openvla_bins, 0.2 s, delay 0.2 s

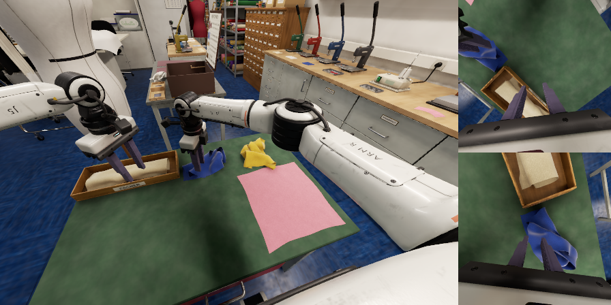R -120 49 623, 0 73 68, 19 -67 72, 33. L -303 60 490, 0 73 68, -30 65 -70, 44. Base. Head -17 43. Camera 1298, 0 -73 -68

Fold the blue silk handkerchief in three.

128 130 130 128 127 127 67 128 128 128 128 128 128 88 128 128 128 128 128
